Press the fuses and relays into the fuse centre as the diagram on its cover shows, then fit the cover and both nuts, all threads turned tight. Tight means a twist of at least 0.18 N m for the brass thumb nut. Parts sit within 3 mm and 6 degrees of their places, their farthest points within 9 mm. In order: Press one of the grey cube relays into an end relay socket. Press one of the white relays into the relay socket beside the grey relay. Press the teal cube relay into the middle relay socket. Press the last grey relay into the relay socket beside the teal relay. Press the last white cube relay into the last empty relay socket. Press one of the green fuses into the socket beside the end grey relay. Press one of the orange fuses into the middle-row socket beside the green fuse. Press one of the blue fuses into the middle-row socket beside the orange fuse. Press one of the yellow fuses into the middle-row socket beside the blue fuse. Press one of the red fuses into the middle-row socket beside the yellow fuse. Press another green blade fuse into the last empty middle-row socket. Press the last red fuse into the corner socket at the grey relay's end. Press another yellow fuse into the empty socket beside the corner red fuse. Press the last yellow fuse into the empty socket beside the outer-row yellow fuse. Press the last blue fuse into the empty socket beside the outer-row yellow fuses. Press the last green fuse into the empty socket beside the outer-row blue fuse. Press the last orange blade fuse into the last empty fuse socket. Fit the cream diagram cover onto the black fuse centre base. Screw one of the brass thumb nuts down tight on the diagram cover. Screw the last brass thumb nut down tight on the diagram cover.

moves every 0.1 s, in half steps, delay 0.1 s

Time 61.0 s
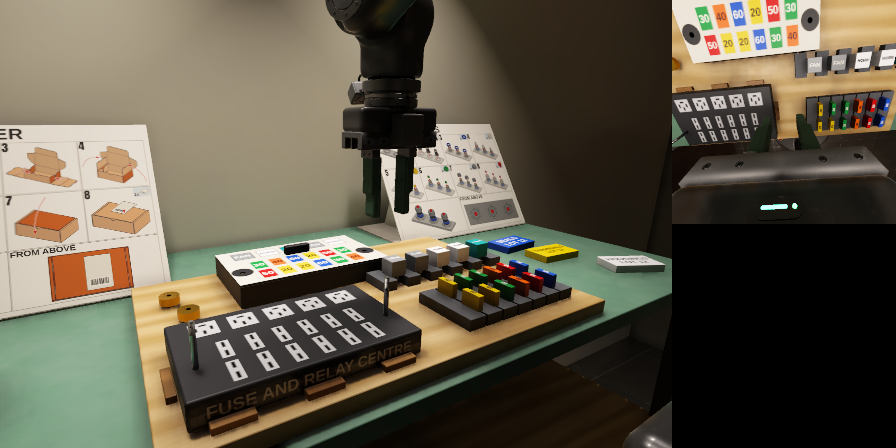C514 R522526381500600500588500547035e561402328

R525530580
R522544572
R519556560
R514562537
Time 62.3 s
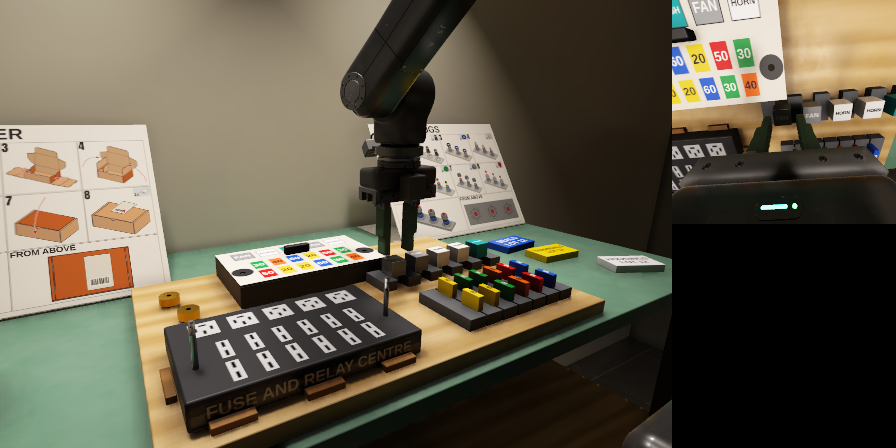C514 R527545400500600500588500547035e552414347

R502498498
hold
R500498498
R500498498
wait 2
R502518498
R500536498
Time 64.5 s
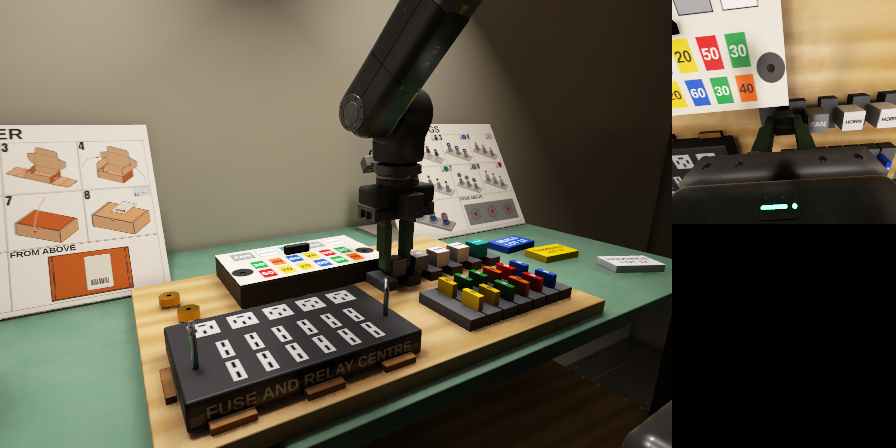C514 R527552399500600500588500548027e549417351

R484440484
R455446459
R429462438
R420476429
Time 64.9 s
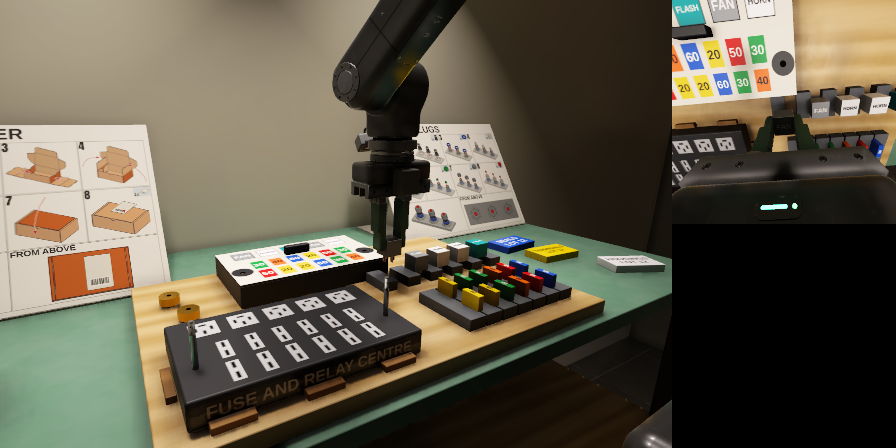C514 R522541395500600500588500548027e551412343

R417486427
R415492427
R415496425
R417498425
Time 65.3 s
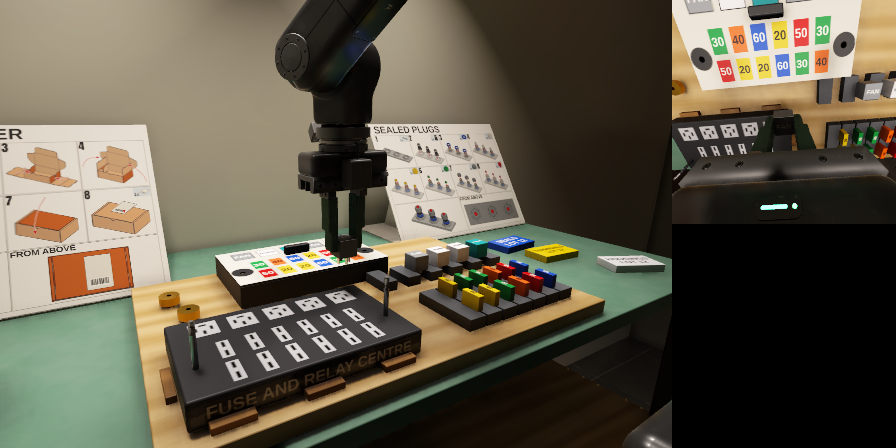C514 R504538380501600500588499548027e545411333

R417498427
R417498427
R415498427
R415498427
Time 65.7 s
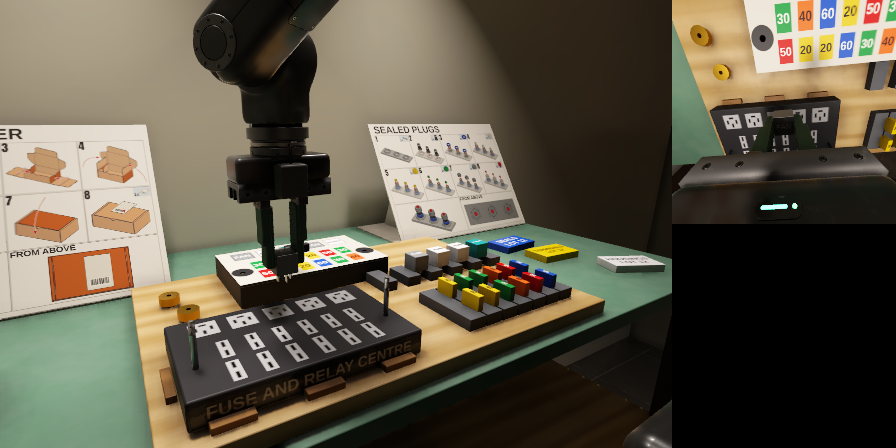C514 R485538364501600500588499548027e536413325

R428502436
R448504451
R471508471
R489510489
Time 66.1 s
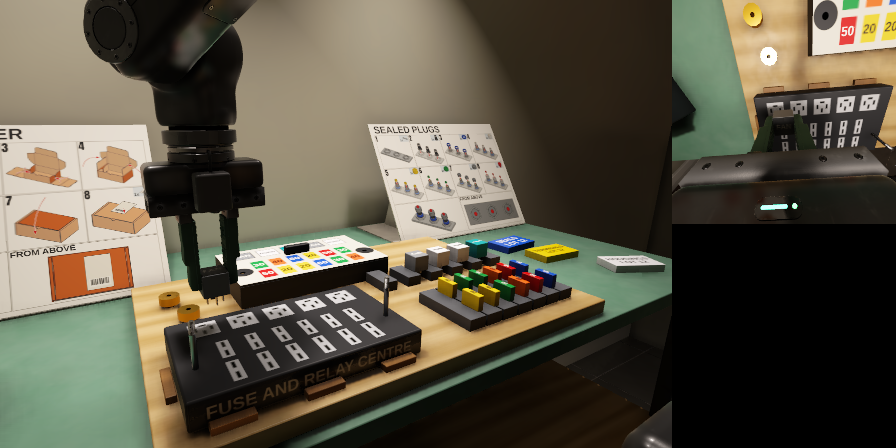C514 R468539350501600500588499548027e528418318

R498508498
hold
hold
R504498500
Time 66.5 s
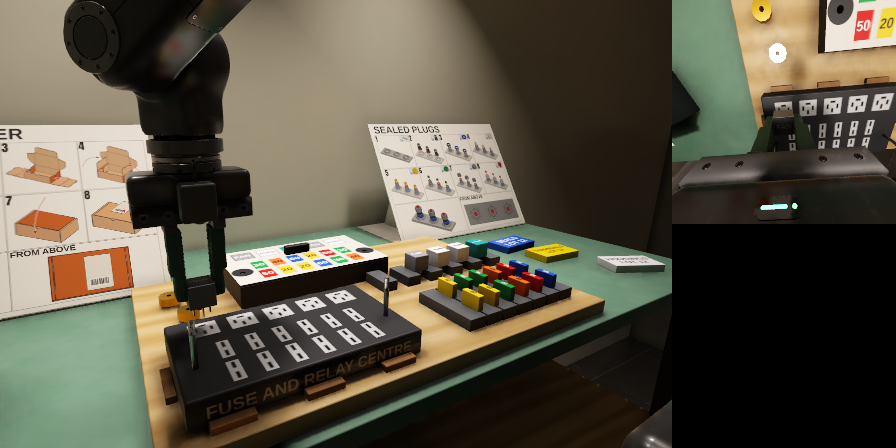C514 R467540350501600500588500548027e527418318

hold
hold
hold
R504498502
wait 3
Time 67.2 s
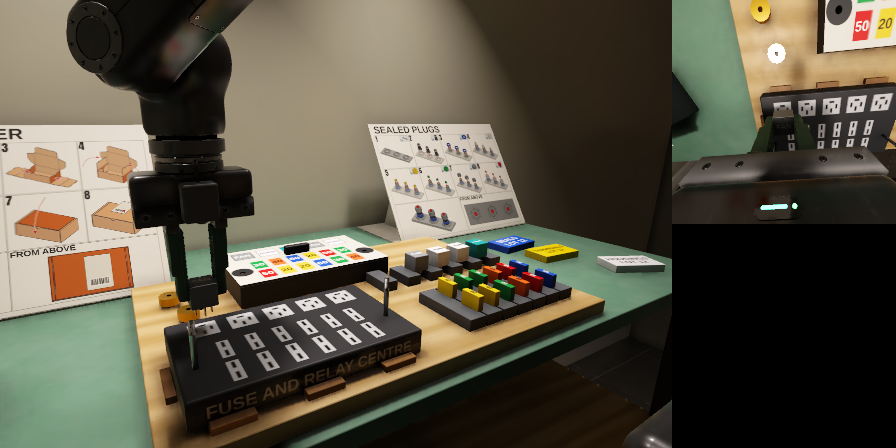C514 R468540350501600500588500548027e527418318

R502510500
R502522500
R502518500
R502506500500502502500
hold
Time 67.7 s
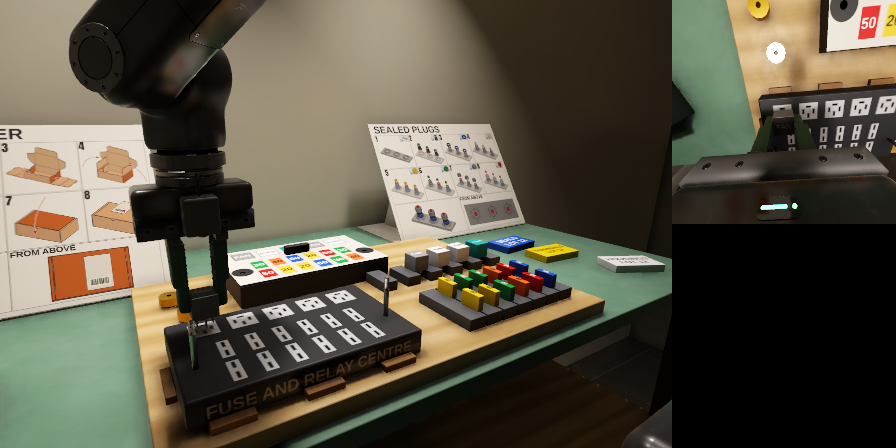C514 R468544350501600500588499548027e525420318

hold
hold
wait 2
R502506498
R500512498500498500500
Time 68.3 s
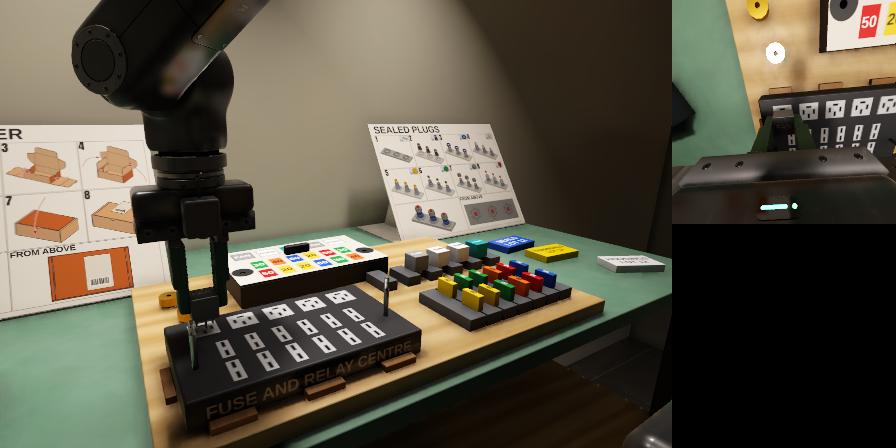C514 R468544350500600500588500547027e525420318

R500520498
R502524500
R504534500
R504540500
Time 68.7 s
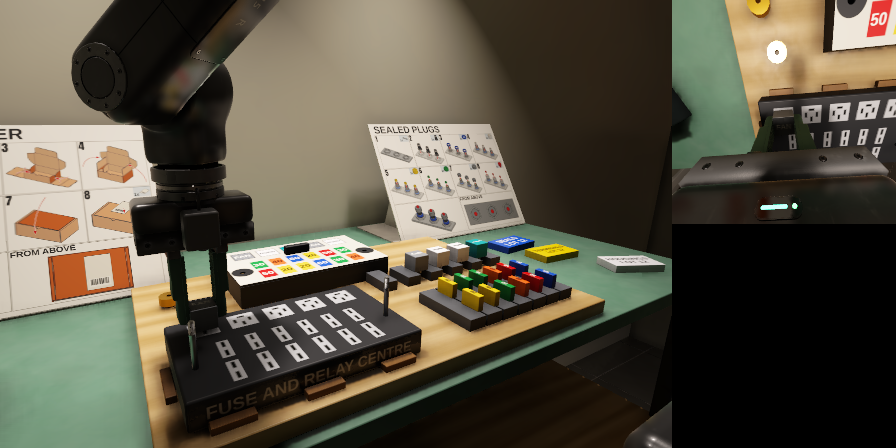C514 R467547350500600500588500548027e523421319

R502522500
R504504500
R504500500
hold
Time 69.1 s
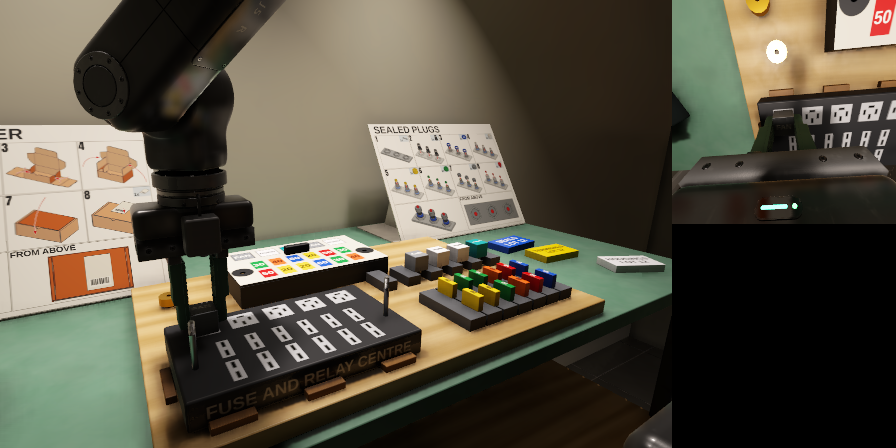C514 R467548350500600500588500548027e523422319

hold
R504500500500500498510
R504500500500500498508
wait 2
R502498500
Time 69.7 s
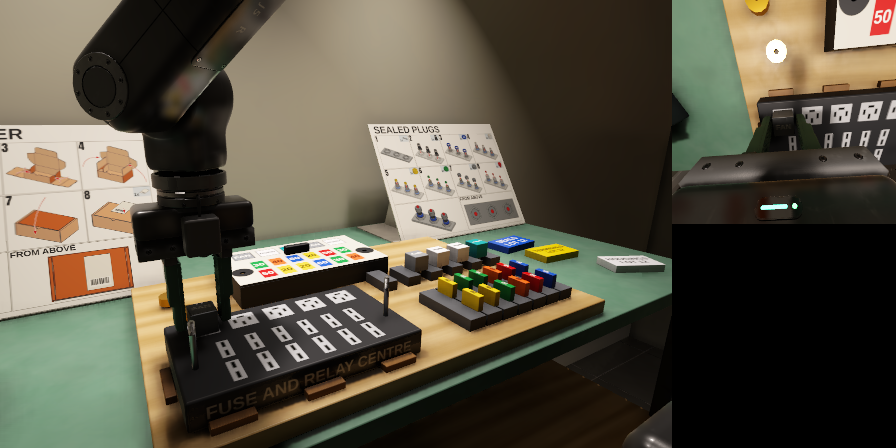C514 R467549350500600500588500548035e523422319

hold
R502484500
R502462500
R517454512
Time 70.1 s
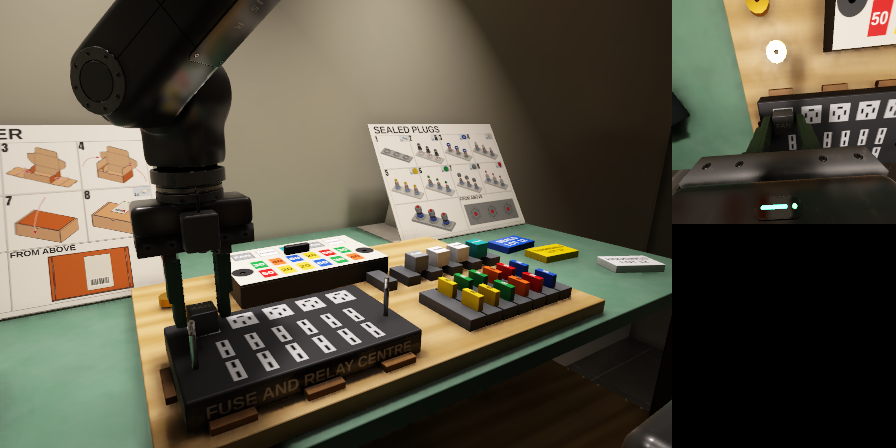C514 R467546350501600500588499548035e523422319

R548464535
R570480553
R581490559
R583496561
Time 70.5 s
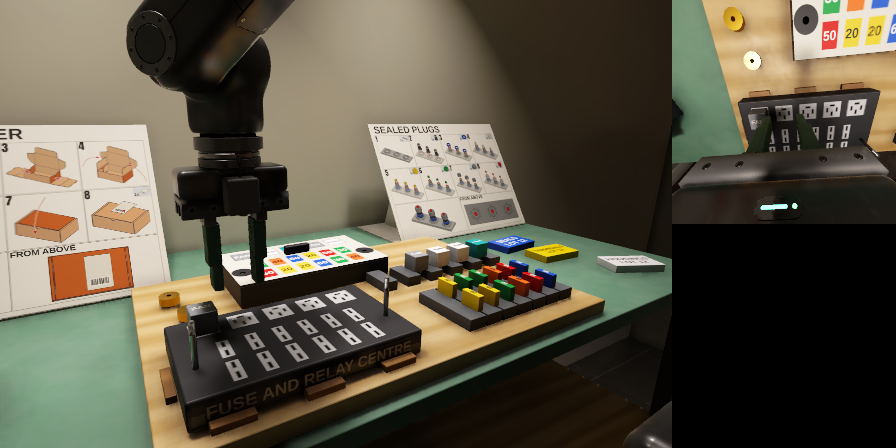C514 R478540358500600500588500548035e531416321

R584498563
R584498563
R584498563
R583498561
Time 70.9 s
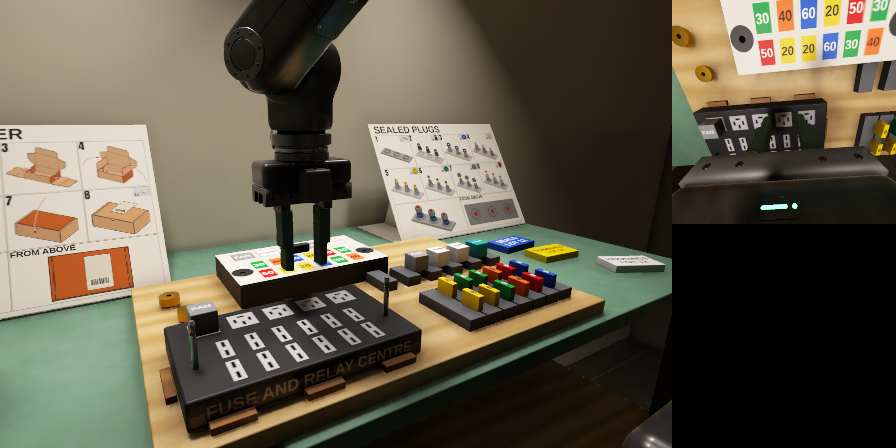C514 R496540371500600500588500548035e540412328

R583500561
R583498561
R584498563
R584500563
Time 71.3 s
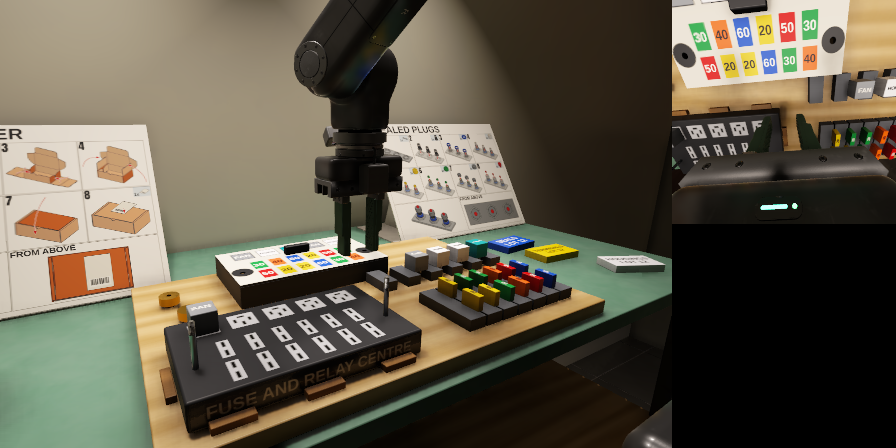C514 R514540385500600500588500548035e547410335

R583502561
R583502561
R583504561
R581510561
